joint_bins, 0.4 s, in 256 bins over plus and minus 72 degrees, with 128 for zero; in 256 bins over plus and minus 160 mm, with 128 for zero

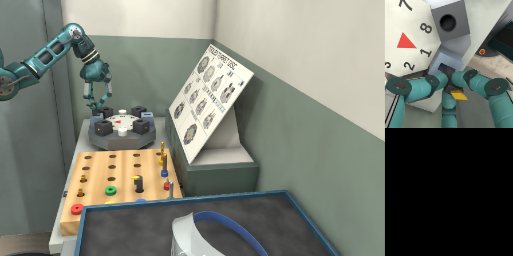R joints -51 4 118 -23 -93 -147, 321 240 994, -7 -2 -100, -98 -19 7, 9, tips 0 -11 151, 11 7 152, -13 7 152. Torso joints 823. Base. Camera 636 -767 1387, 3 91 -42, 100 0 6

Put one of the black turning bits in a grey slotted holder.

129 131 132 128 121 126 30 128 123 129 134 131 129 123 131 129 128 128 128 128
